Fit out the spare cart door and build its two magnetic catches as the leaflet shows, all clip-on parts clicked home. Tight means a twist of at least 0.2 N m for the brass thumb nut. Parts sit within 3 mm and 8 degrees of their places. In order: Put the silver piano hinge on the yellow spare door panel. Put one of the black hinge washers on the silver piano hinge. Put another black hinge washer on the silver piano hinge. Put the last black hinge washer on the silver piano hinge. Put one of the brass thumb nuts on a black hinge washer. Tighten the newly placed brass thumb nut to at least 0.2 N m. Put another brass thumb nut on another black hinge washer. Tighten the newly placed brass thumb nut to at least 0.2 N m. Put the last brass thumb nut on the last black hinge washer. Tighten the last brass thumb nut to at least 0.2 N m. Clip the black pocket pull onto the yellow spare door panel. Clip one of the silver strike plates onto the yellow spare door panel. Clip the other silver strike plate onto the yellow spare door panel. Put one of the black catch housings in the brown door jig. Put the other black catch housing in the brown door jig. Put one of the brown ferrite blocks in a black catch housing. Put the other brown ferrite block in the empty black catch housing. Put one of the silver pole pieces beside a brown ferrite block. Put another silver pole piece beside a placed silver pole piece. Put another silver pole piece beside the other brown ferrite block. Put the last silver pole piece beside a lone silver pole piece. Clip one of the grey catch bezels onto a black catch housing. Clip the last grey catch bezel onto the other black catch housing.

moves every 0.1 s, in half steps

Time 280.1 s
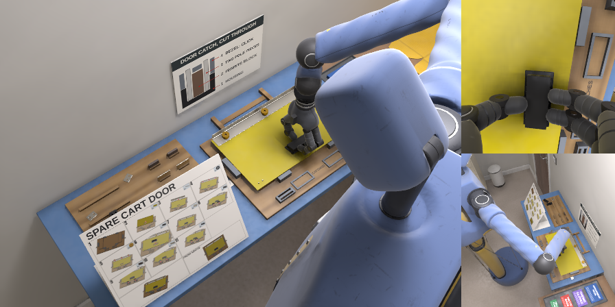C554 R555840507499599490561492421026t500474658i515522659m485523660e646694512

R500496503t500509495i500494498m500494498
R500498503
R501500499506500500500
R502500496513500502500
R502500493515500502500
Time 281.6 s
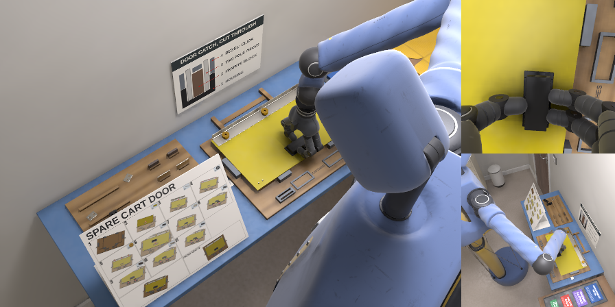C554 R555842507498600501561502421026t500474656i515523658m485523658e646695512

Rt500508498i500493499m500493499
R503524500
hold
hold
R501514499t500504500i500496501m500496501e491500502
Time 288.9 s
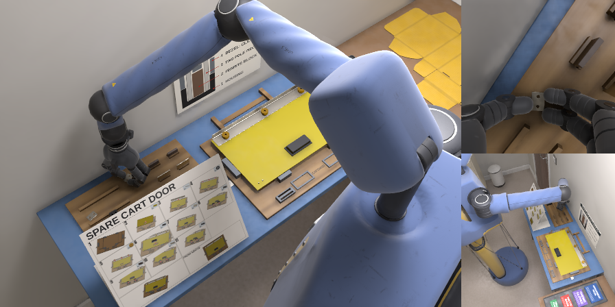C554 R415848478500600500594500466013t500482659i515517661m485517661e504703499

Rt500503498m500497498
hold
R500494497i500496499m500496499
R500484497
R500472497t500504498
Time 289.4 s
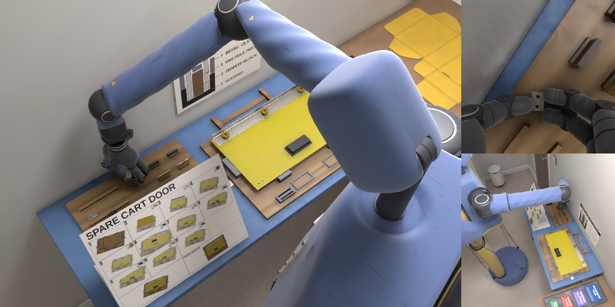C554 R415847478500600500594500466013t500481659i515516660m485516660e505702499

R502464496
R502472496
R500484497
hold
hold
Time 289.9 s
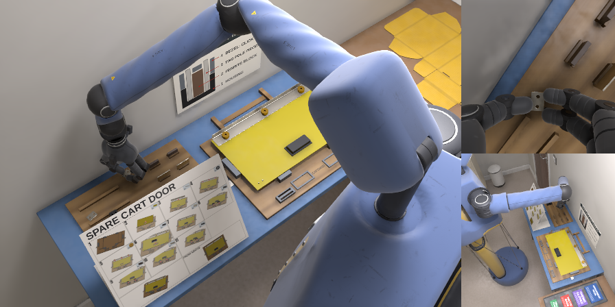C554 R415842478500600500594500466013t500481659i515516660m485516660e506699500

hold
R504480499
R511464501
R539458508500504500500
R572466514500506500500
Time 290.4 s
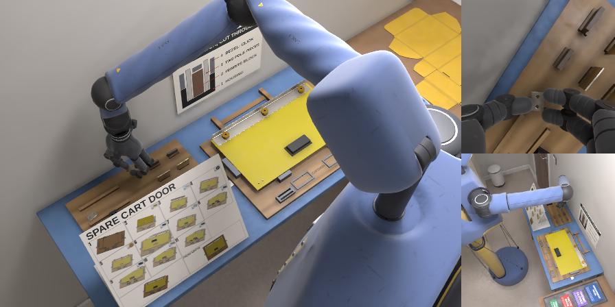C554 R421836479500600501593500464013t500481659i515516660m485516660e510695504

R596478523500508500500e577482546
R610492527499510499500e588490547
R616498527499512499500e598494546
R613498527499510499500
R613498527499510499500
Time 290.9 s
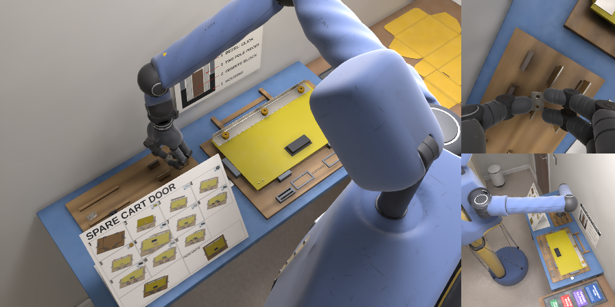C554 R452834487500600500589500455013t500481659i515516660m485516660e536691517

R615498526499510499500
R615496526499510499500
R613496527501510499500e608494524
R615498529501512499500e605492518
R615498529499512499500e613492514
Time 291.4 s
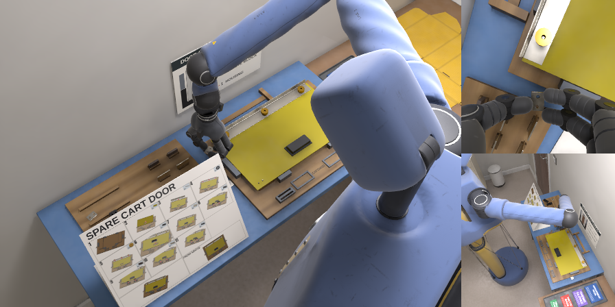C554 R481834495500600501585501447013t500481659i515516660m485516660e567689525

R615498526499510499500
R615498526499510499500
R615496526499510499500
R615496526500510500500
R613496527501510499500e617496486
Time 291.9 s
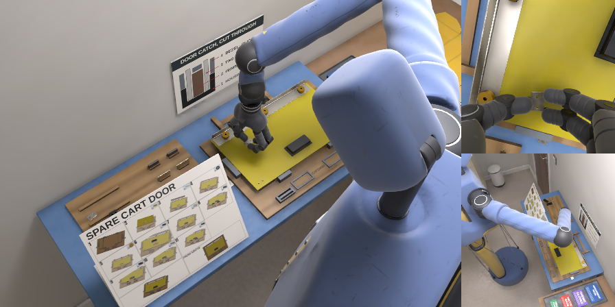C554 R513834504500600500579500439013t500481659i515516660m485516660e602689525

R613498527500510497500e616494482
R613498527499510499500e622498474
R616498527500512500500e625500466
R616496527501512499500
R613496527501510499500
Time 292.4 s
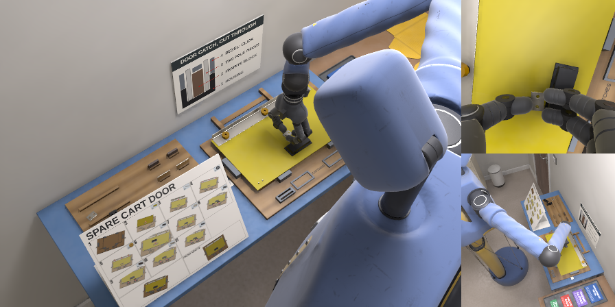C554 R548834513500600500571500430013t500481659i515516660m485516660e636688517

R613498527500510497500
R613498527499510499500
R613498527500510500500
R613498527501510499500
R604498522501510499500
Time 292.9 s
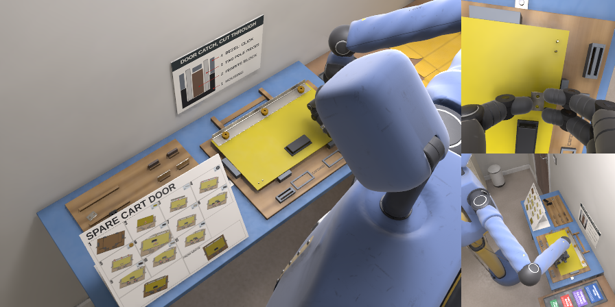C554 R580834522500600500565500424013t500481659i515516660m485516660e667690500

R587500519501510499500
R557510513
R527520506
R507514502
hold
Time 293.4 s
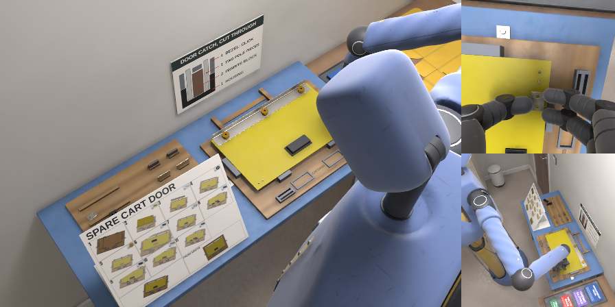C554 R591838525500600500562500421013t500481659i515516660m485516660e675691494

R502496496
hold
hold
hold
R497498497
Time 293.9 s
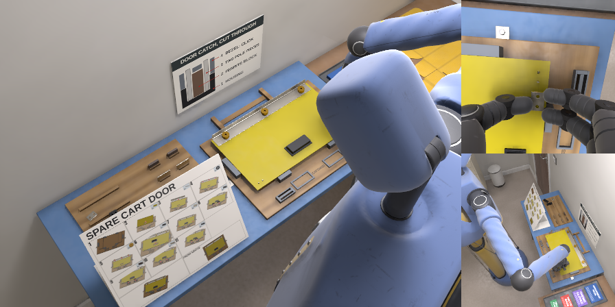C554 R591838524501600500562500421013t500481659i515516660m485516660e675691494

R497496497
hold
R500496497
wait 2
R511500506
R525502515
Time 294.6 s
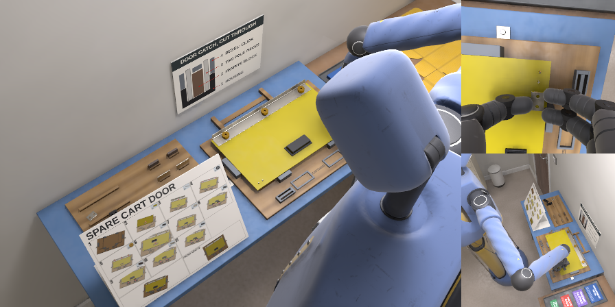C554 R591838525501600500562500421013t500481659i515516660m485516660e675690494

R532504520
R530504519
R519508512
R507512505
R501512499
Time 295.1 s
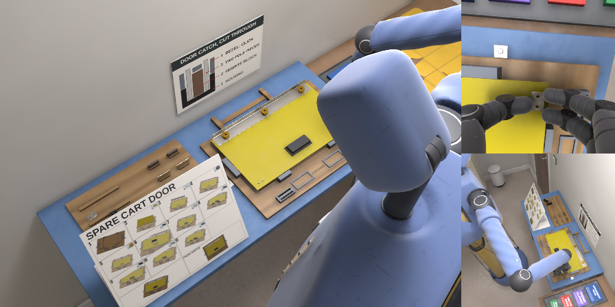C554 R597841530500600500562500421013t500481659i515516660m485516660e677690492

R500508497
hold
hold
hold
R500498497
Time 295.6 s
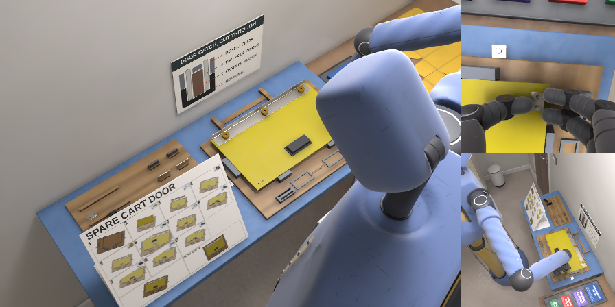C554 R597842530501600500562500421013t500481659i515516660m485516660e676690493

R500500497
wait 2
Rt500502499i500498499m500498499
Rt500501500i500499500m500499500
Rt500498500i500502500m500502500
Rt500497500i500503500m500503500
Rt500496500i500504500m500504500
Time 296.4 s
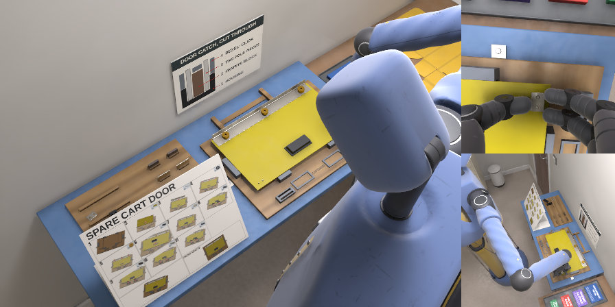C554 R597843530501600500562500421015t500480659i515517660m485517660e676690493

Rt500498500i500504500
Rm500502500
hold
R500494497m500501500
R500488497499502501500
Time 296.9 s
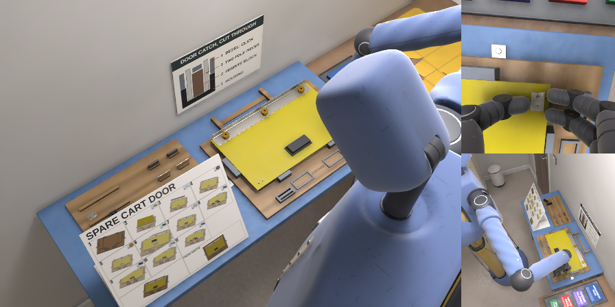C554 R597842530500600500562500421021t500478659i515521661m485521660e676690493

R500486497
R500492494500502500500
hold
R500498497
hold
